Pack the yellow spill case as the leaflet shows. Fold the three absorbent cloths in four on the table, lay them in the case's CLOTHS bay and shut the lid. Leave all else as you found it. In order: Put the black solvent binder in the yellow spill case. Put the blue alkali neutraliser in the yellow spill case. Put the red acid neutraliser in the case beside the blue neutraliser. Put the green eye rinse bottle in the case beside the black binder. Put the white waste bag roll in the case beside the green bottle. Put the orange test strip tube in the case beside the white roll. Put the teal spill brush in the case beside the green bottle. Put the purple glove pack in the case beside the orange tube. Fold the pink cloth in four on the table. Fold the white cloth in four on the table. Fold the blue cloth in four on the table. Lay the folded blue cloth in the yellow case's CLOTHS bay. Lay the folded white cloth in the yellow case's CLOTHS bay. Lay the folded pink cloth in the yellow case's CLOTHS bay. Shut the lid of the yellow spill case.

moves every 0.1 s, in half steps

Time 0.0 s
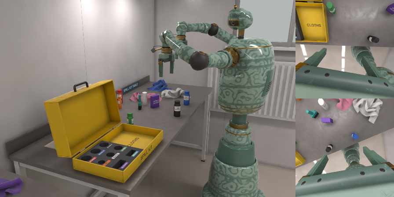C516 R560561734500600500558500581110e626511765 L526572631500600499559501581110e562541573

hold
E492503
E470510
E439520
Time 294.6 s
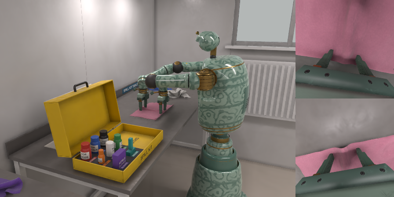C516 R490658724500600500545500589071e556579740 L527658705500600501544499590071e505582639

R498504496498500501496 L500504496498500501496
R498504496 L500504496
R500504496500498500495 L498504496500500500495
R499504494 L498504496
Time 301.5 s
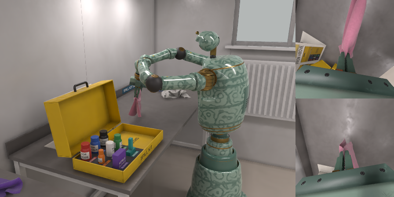C516 R484615700480598509597521487004e558551728 L478615659481598509597520487004e506573585

R499504476498524510500 L463506484497524512500
R499506476498526510500 L463506484496524511500
R498506479498526510500 L466506485498524510500
R499506480498522510500 L469506486498522510500
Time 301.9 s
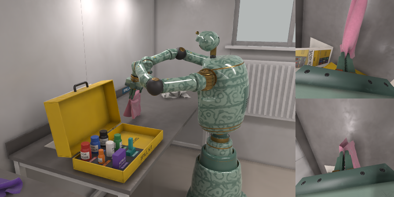C516 R483616695475596512591527468004e558551725 L470616656475596511591527469004e507577583

R501504484499518507500 L474502488498518510500
R501502488500514504500 L480502492499514507500
R501502493500510504500 L486500494500510504500
hold
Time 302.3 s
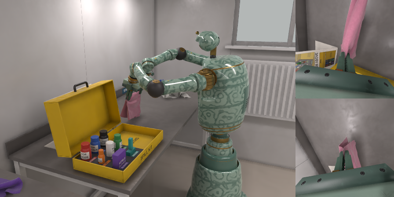C516 R483617692472595514586531459004e558551722 L465617654472595514586531459004e508579581

L499500498
R501498502
hold
hold
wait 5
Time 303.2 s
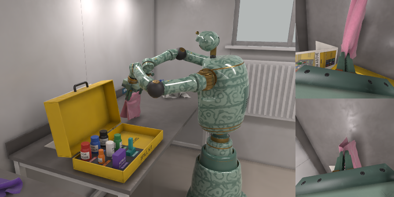C516 R483617691472595514585531458004e558551722 L465617654472595514585531458004e508579581

R506506499 L506506499
R512514497501502502500 L512514497499500503500
R517524494 L515522495
R520528490502500504500 L519528493502500504500
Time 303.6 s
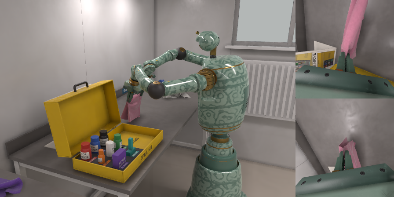C516 R485621690471595514585533458004e558551723 L467621653471595514585532458004e509581580

R523532489504500503500e497510512 L522532491
R527532487504500503500e494516516 L526532489502502504500
R528530489502500504500 L527530487501502506500
R530528488502502504500 L529530486501500506500
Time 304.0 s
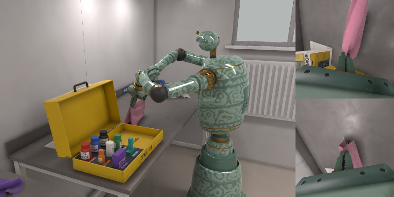C516 R491628688468593516584536459004e558553726 L473628651467593515583536458004e512584574

R529526486503502505500 L529528486502500504500
R531528485503500505500 L529526486502500504500
R532528484502500504500 L531528485502500504500
R531526485502500504500 L531528485503500505500
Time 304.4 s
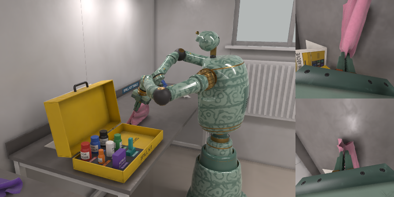C516 R497634684465592518582539459004e558553726 L479634648465592517582539459004e516586569

R531528485502500504500e496518506 L531528485503500505500
R531528487502500504500e495520509 L531528485502500504500
R530526488503500505500e495520503 L529528486502500504500
R529526486503500505500e495520498 L529526486503500505500
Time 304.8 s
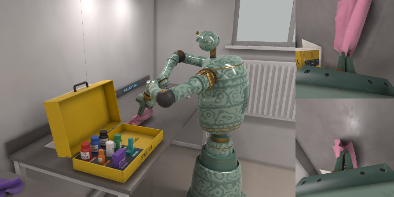C516 R503641681462590519581543460004e557557727 L485641645462590519581543460004e520587564

R531528485503502505500e495524498 L532528484
R531528485e495522494 L531528485500500504500
R533528486502500504500e495524494 L531528485501500506500
R531528487504500505500e496522491 L530528483
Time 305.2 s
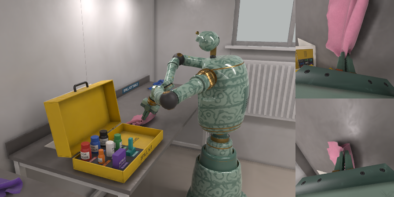C516 R510647678459589520580546461004e556562726 L492647642458589520580546461004e524588560

R531526485 L530526483502500504500
R532526484 L532528484
R529524486e497522495 L529524486
R524520490e496530502 L523518489
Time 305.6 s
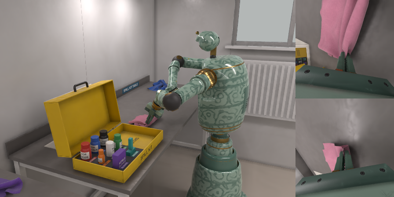C516 R516652675459588521579547461004e555566723 L498652639458588521579547461004e527589557

R519514493e498520505 L518514491
R513510496 L513512494
L507506496
hold
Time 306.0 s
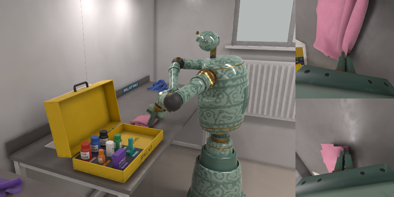C516 R518654674459588521579547461004e554569723 L500654637458588520579547461004e528589556

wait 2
R502500499
hold
R499490503 L498490501
R495478504 L496478502499500498500
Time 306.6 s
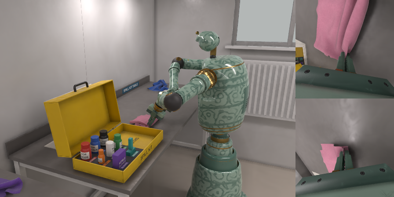C516 R518654674459588521579547461004e555569723 L500654638458588521579547461004e528589556

R493466504497500499500 L493466504498500496500
R491456504496500497500 L489456505496500497500
R487448506497500495500 L487448506498500496500
R486446507 L488446508497502495500
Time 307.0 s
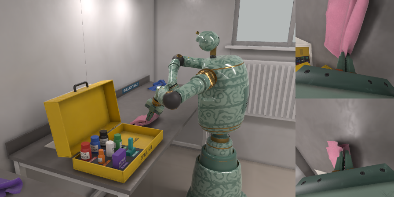C516 R516645675461590519581544460004e555563727 L498645639460590519580544460004e527586556

R486446507498502496500 L486446507497500495500
R484446508498502496500 L483446511498500496500
R482446509498500496500 L481446511498500496500
R478448511498500496500 L480448510498500496500
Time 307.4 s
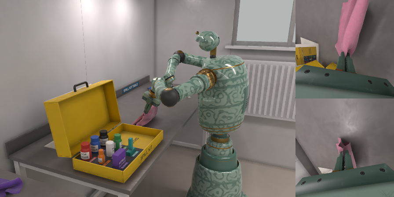C516 R512633676463591518582541459004e557557729 L494633641463591518582541459004e524584559

R477450511 L477450511
R475450512499500498500 L473450513499500498500
R472454516499500498500 L472452516
R470456517 L470456517497500499500
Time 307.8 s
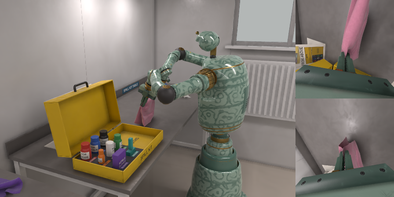C516 R507623679465592517583539459004e558552731 L489623643465592517583539459004e520582563

R466462517499500498500 L466464517497500499500
R462470518 L464470518
R459480520 L460478519
R458486523 L457486521
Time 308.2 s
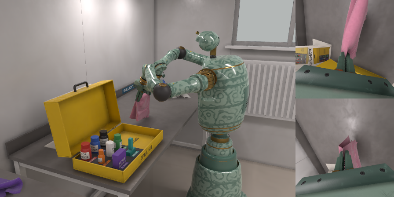C516 R498616683466593517583538459004e559551731 L481616647466593516583538459004e515580569

R452492526500500504500 L451492524501500502500
R450498525 L450498525502500504500
R450500525502500504500 L450500525
R450500525 L450500525502500504500
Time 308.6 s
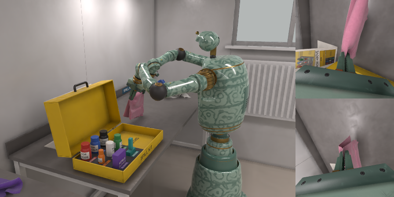C516 R487616689465592517582539459004e558554730 L470616653465592517583538459004e511582577

R453502523 L453500523
R461502521502502504500 L460502519
R469500515 L469502515502500504500
R478498511 L478500511
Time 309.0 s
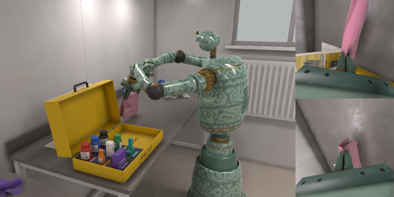C516 R479616693464592518582540459004e556558726 L460616657464592517582540459004e508583583

R489498505 L489498505
R496500502
hold
hold
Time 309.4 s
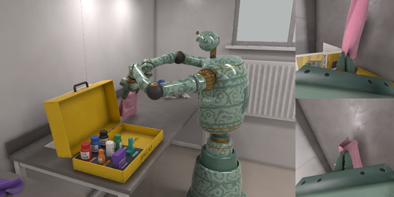C516 R477616694463591518582541459004e556559725 L459616658464591518582541460004e507583584

hold
hold
hold
hold
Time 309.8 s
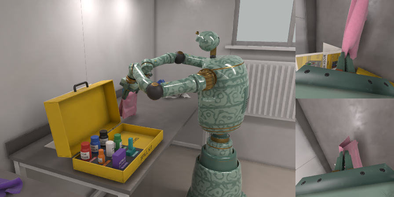C516 R477616694463591518582541459004e556559725 L459616658464591518582541460004e507583584

hold
hold
R503508501 L502508499
R504518498501500502500 L504518498499500503500
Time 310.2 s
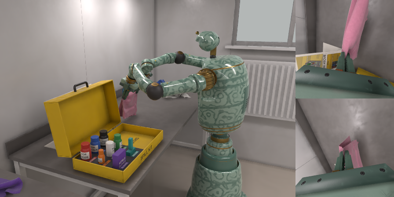C516 R477617694463591518582541459004e556559725 L459617658464591518582541460004e507584584

R505528497502498504500 L505530497502502504500
R506532499 L507534496502502504500
R511534495502500504500 L513536494502500504500
R518530491502500504500 L518532491502500504500
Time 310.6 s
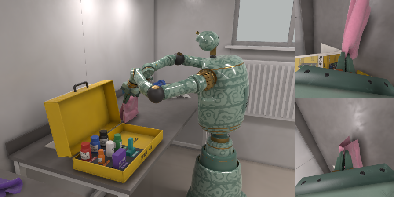C516 R478624693461590519581543460004e556561727 L461624657462590519581543460004e509587581

R526522489502500504500 L524524486502500504500
R533516486 L532516484502500504500
R538510482501500502500 L538512482
R541510480502500504500 L539510479499500503500
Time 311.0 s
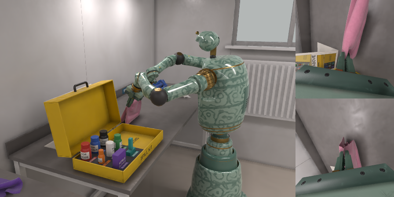C516 R485628690459589519580545461004e556560729 L467628654459589520580545460004e513589575

R542510482 L541510480501500502500
R540510482 L540510482501500502500
R538512482501502502500e500504504 L538512482
R538516482e499502498 L537516480
